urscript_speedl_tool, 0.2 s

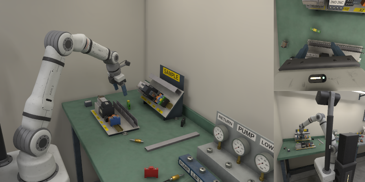R -98 575 1458, 20 95 25, 60 8 -80, 80. Base. Camera 1595, 0 37 93, 100 1 0

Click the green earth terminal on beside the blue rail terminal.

speedl(in_tool([0.072, -0.108, 0.138, -0.47, -0.12, 1.01]), a=5)
rq_move(69)
set_base([0.000, 0.000, 0.00])
